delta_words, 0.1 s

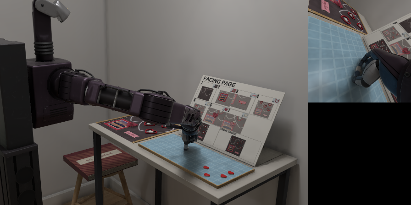R 136 546 1241, 1 100 2, 13 -2 99, 8, tips 15 23 91, 15 52 92, 5 37 57, -8 34 50, -18 34 45. Base. Camera 564, 0 27 96, 100 -1 0

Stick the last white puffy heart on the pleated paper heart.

R left 17 down 1 away 24 tipaway 0 close 3t500501499i500496499m500500500r500500500l500500500 B500500500
